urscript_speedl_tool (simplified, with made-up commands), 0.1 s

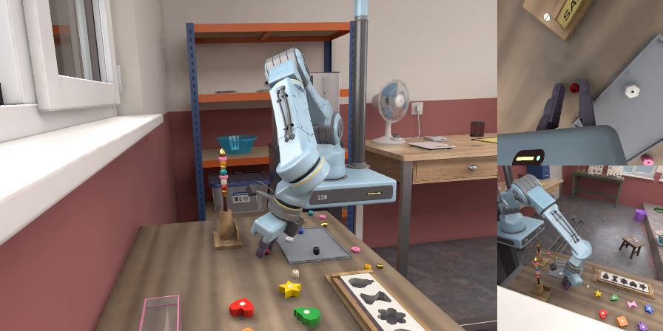R 30 315 717, -35 91 23, 54 0 84, 24. Camera 330, -1 19 98, 100 4 0

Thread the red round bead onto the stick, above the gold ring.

speedl(in_tool([0.000, 0.000, 0.000, 0.00, 0.00, 0.00]), a=5)
rq_move(254)
